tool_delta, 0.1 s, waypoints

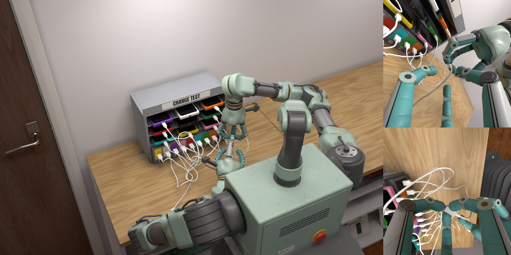R 117 1092 1189, -1 100 -1, -18 -1 -98, 11, tips 0 -14 131, 12 6 132, -12 6 132. L 108 1092 1128, 18 1 98, 0 -100 1, 43, tips 0 30 146, 26 -15 147, -26 -15 147. Base. Camera 1253, -2 66 75, 100 3 0

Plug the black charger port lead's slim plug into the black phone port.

R500500500500501499489t500504497i491496495m509496495 L500501500500500500501i500500500m500500500 B500500500
